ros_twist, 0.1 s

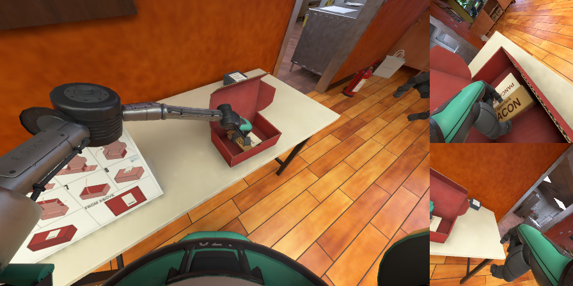R 397 -466 1131, 31 2 -95, 95 10 31, 32, tips 15 15 125, 15 79 125, 6 44 74, -10 40 66, -22 39 60. L 532 -113 840, 13 9 -99, -55 84 0, 27, tips 15 -16 124, 15 -72 125, 6 -45 63, -10 -43 56, -22 -42 51. Base. Head 0 48. Camera 109 0 1346, 62 0 -79, 0 -100 0

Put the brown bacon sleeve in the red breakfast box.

right_twist: {linear: {x: 0.000, y: 0.000, z: 0.000}, angular: {x: 0.00, y: 0.00, z: 0.00}}
right_gripper: {position: 0.032}
right_thumb: {thumb_x: 0.000, thumb_y: 0.000, thumb_z: 0.000}
right_index: {index_x: 0.000, index_y: 0.000, index_z: 0.000}
right_middle: {middle_x: 0.000, middle_y: 0.000, middle_z: 0.000}
right_ring: {ring_x: 0.000, ring_y: 0.000, ring_z: 0.000}
right_little: {little_x: 0.000, little_y: 0.000, little_z: 0.000}
left_twist: {linear: {x: 0.000, y: 0.008, z: -0.013}, angular: {x: 0.00, y: 0.00, z: 0.00}}
left_gripper: {position: 0.012}
left_thumb: {thumb_x: -0.001, thumb_y: 0.049, thumb_z: 0.006}
left_index: {index_x: -0.005, index_y: -0.045, index_z: 0.006}
left_middle: {middle_x: 0.000, middle_y: 0.000, middle_z: 0.000}
left_ring: {ring_x: 0.000, ring_y: 0.000, ring_z: 0.000}
left_little: {little_x: 0.000, little_y: 0.000, little_z: 0.000}
cmd_vel: {linear: {x: 0.000, y: 0.000}, angular: {z: 0.00}}
head: {pan: 0.00, tilt: 0.00}
